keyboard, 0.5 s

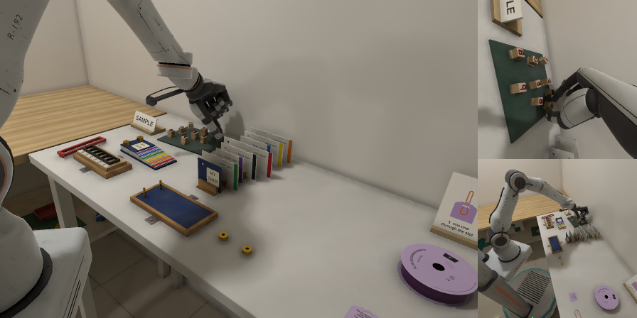R -44 403 1009, 50 87 3, -1 -3 100, 9, tips 29 42 177, 30 91 178, 8 54 93, -14 53 84, -30 53 77. Base. Camera 444, 2 44 90, 100 -4 0

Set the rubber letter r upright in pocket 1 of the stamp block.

> f1 x4 thumb 0 7 0 index 0 -4 0 middle 0 2 -1
